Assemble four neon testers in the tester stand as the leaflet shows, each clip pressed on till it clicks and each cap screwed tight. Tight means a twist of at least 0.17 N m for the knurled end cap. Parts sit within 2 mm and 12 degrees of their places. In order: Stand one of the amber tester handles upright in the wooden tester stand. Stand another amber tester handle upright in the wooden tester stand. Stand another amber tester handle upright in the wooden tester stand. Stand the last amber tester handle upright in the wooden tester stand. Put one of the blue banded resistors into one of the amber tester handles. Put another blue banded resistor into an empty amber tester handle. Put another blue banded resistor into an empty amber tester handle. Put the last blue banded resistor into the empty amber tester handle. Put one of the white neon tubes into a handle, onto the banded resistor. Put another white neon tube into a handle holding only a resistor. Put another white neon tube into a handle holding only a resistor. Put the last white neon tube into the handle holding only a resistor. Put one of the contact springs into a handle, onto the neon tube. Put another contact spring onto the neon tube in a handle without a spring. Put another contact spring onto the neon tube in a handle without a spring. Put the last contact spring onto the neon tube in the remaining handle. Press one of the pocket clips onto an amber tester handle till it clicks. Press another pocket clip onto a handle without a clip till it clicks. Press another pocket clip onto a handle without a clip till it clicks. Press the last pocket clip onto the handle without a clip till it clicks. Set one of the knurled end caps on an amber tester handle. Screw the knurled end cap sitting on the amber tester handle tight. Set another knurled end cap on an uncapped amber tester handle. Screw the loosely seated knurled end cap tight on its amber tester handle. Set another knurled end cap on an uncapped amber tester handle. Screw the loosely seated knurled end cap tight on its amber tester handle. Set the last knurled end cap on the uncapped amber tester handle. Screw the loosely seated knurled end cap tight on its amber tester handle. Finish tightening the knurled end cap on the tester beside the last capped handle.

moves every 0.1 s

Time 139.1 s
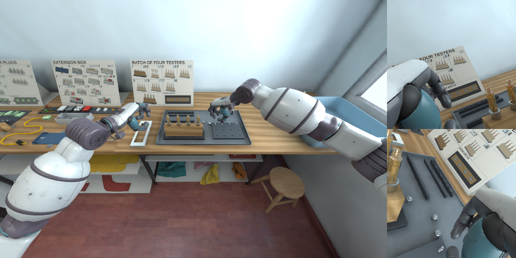C545 R533623390499600500435499576004t524541634i526576635m509554593e633577291 L446603365540580545493551414010t524464633i526420635m509446592e368625231 E500545

R496509497
R496512497
R498511498
R499509499
R500507500
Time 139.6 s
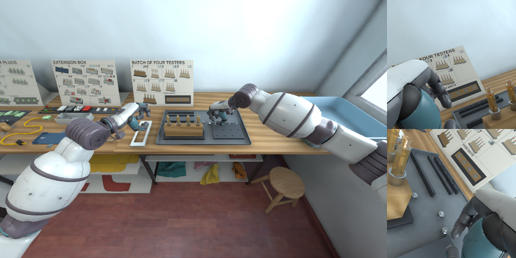C545 R532629389499600500435500576004t524541634i526576635m509554593e633579291 L446603365540580545493551414010t524464633i526420635m509446592e368625232 E500545

hold
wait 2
Rt500502500i500498500
Rt500505500i500495500
Ri501495500
Rt500504500i501495500
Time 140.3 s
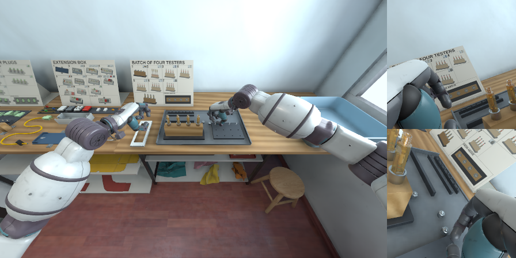C545 R532629389499600500435499576000t524545634i527572636m509554593e633580290 L446603365540580545493551414010t524464633i526420635m509446592e368625231 E500545

Rt500503500i501495500
Rt500504500i500495500
Rt500504500i500496500
Rt500504500
R500499500t501501498i501498498m500500499
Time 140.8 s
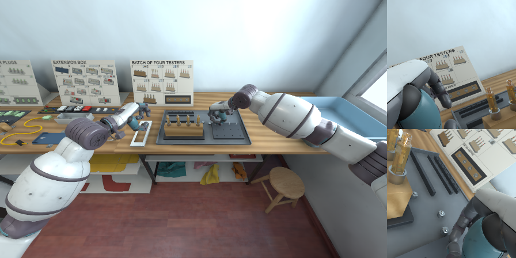C545 R532629389499600500435499576000t524549634i527567636m509554593e633580290 L446603365540580545493551414010t524464633i526420635m509446592e368625232 E500545

R500498500t501502498i501497498m500499496
R500495500t501503498i501496498
R500488500m500500496
R499480500m500500496
R498469498
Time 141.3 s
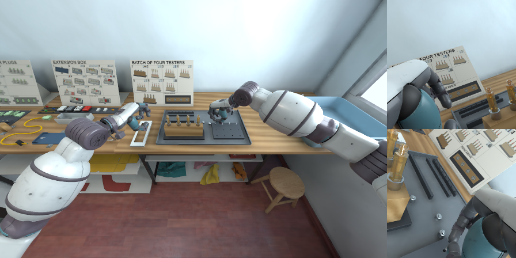C545 R532625389499600500435499576000t524548634i528567636m509554587e633578291 L446603365540580545493551414010t524464633i526420635m509446592e368625231 E500545

R497460495m500500497e503482505
R493453491e503479506
R489450487m500501498e501479508
R485451483e498483509
R482453483e497481510
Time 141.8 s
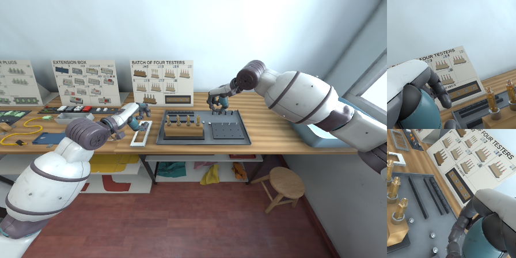C545 R528604384499600500435499576000t524548634i528567636m509555584e634569294 L446603365540580545493551414010t524464633i526420635m509446592e368626232 E500545

R472462484
R461473485
R450487487
R447496491
R445502491
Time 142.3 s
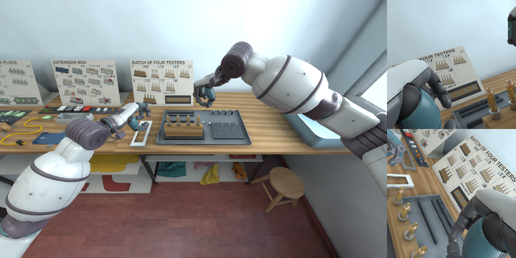C545 R508590376499600500435500576000t524548634i528567636m509555584e623566304 L446603365540580545493551414010t524464633i526420635m509446592e368625232 E500545

R446501491e464501524
R445500491e464499523
R446500491
R449502491
R453501492
